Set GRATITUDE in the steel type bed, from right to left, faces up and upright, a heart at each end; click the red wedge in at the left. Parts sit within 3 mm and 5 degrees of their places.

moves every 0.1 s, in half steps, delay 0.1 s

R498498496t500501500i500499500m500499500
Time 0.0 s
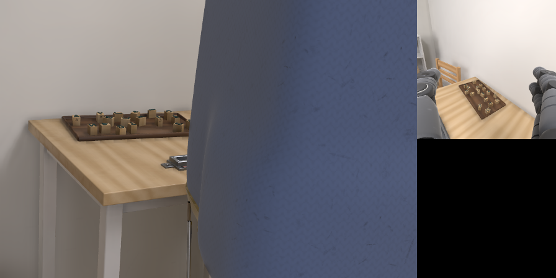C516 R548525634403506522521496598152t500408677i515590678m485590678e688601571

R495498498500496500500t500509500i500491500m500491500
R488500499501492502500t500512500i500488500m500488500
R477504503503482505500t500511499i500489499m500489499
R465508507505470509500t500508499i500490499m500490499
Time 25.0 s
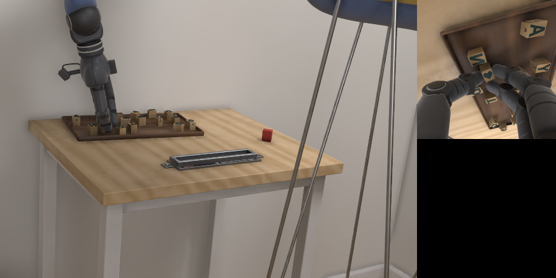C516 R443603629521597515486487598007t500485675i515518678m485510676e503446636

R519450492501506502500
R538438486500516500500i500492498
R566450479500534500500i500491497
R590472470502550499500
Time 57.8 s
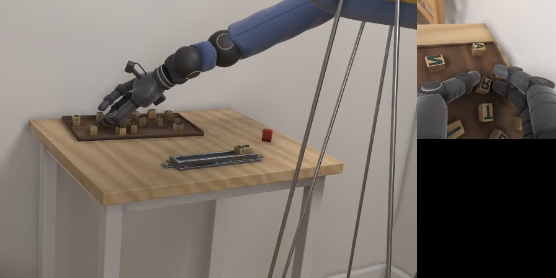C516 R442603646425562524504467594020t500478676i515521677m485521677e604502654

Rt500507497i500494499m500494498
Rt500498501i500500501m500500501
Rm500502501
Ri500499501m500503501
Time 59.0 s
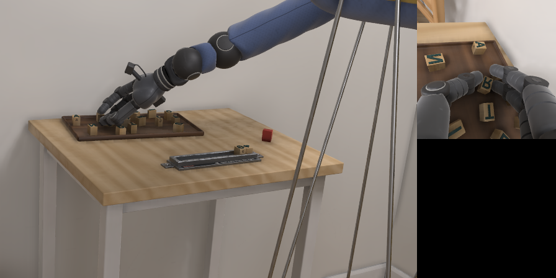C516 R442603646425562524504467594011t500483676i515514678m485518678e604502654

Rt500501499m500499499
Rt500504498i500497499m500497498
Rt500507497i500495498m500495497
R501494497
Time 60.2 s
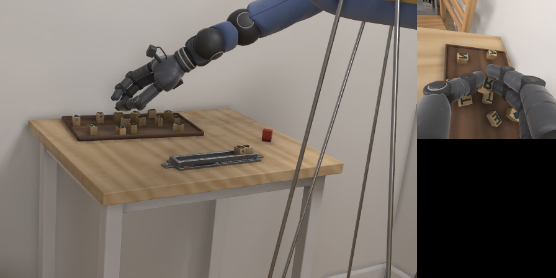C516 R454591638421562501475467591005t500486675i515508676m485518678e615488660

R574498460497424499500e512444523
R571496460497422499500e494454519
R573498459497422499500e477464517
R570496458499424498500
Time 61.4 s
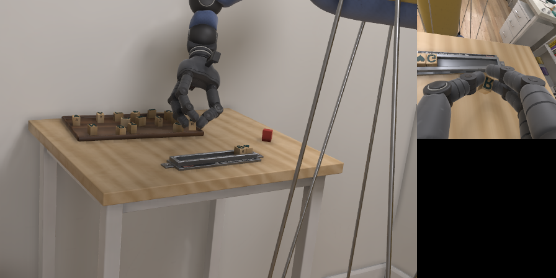C516 R500591609504562421411466469005t500486675i515508676m485518678e587466670

R560508459501438497500
R553514463501454497500
R541514471501472497500
R528512480499486498500
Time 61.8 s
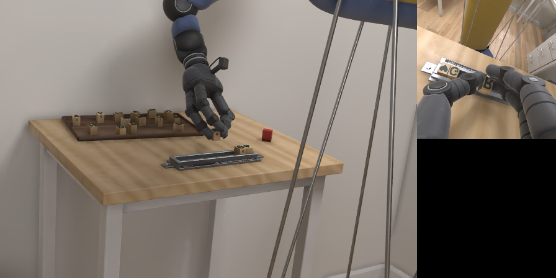C516 R512594600534562429429467438004t500486675i515508676m485518678e565462667

R515506490
hold
hold
hold
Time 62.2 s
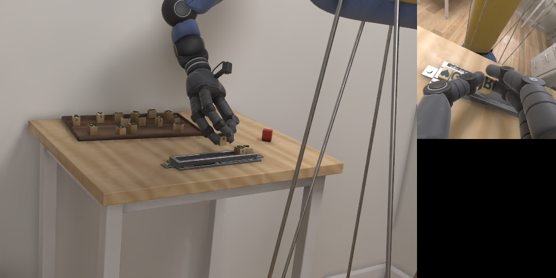C516 R515596599537561430431467435004t500486675i515508676m485518678e562463666

hold
R500504496499500503500
R501510493496498505500
R501516493493498508500
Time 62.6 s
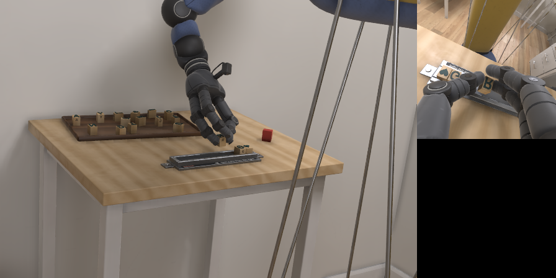C516 R514596599536561430432466435004t500486675i515508676m485518678e562463666

R500520496493500508500
R501518497496500505500
R500512496
R500510496
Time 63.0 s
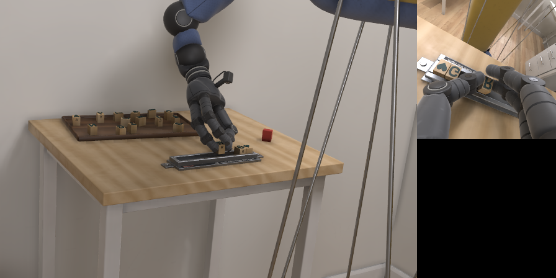C516 R514601598534560427434460436004t500486675i515508676m485518678e562466665

R501510497
R501506497
hold
hold
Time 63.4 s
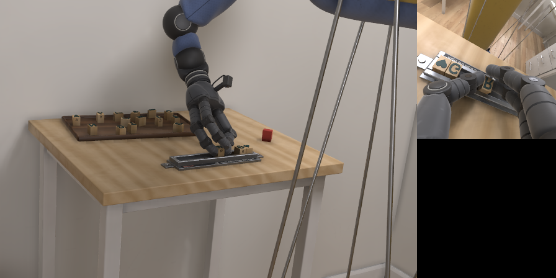C516 R514603598534560427434460436004t500486675i515508676m485518678e561468664

Rt500503499m500493498
Rt500501500m500498499
Rt500499500i500501500m500501500
Rt500498500i500503500m500502500
Rt500496500i500504500m500503500
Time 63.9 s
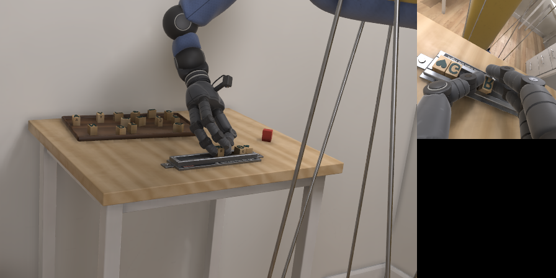C516 R514603598534560427434460436005t500486675i515508676m485519678e561468664

Rt500495500i500505500m500504499
Rt500490501i500511501m500507500
Rt500489501i500511502m500504500
Rt500489502i500509502m500501501
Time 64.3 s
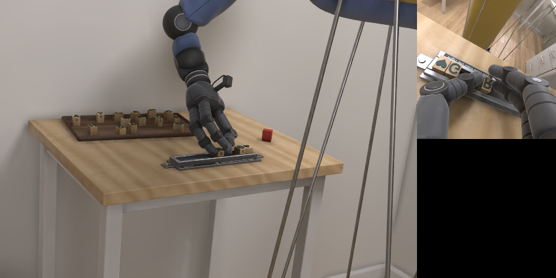C516 R514603598534560427434460436015t500481675i515514676m485523678e561468664

Rt500491502i500505501m500499500
R503498496t500493502i500503501
R503488496t500493502
R501476497
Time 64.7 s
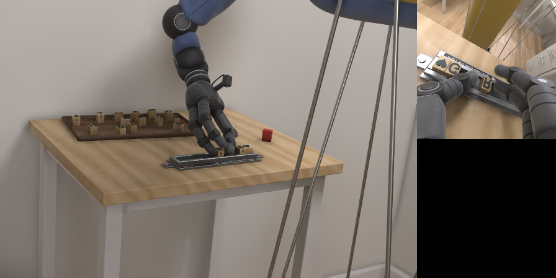C516 R514602598534560428434460436027t500474676i515523678m485524678e561467664

R484458504503504501500t500497501
R464448513509510500500t500503500e507466512
R440456523519526497500t500505499e519470515
R421476531528540497500t500505499e533482514
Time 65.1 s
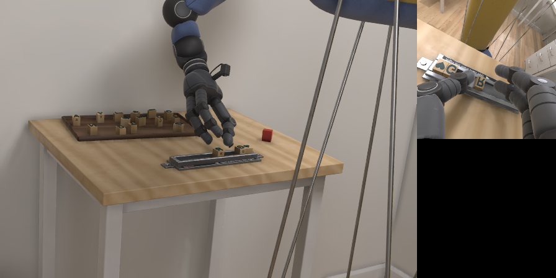C516 R510595600532562428432462437033t500469678i515524678m485524678e564463666

R414488535529550496500e545498512
R414494535529556498500t500502500e551506511
R414496535525558500500
R414496535522560502500
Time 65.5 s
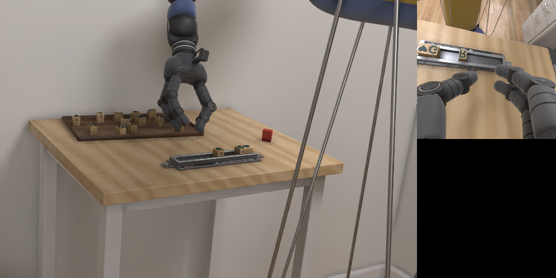C516 R492592608511575435413476458028t500474677i515524678m485524678e572460669

R412498536518562504500
R414500535514564504500
R414500535508564507500e543524500
R414500535504564512500e538526498
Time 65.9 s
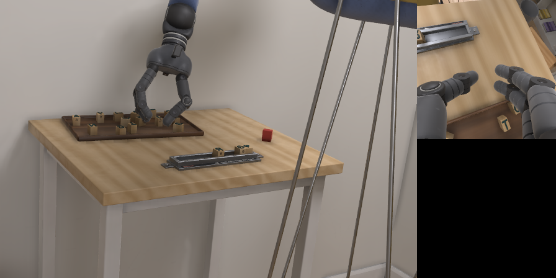C516 R473592617484583446402479497027t500474677i515524678m485524678e581464669

R412500536499564512500
R413498537494564514500
R415500536491562516500
R416502538487560518500e526552484
